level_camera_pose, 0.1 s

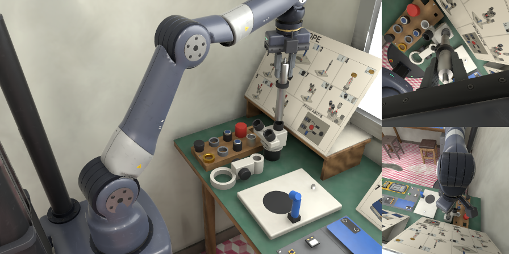R 239 452 900, 0 100 0, 100 0 8, 25. Base. Camera 766, -3 57 82, 100 6 0
R560613475500600500600500508025 B500500500

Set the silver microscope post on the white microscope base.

R565614463501600500598499519000
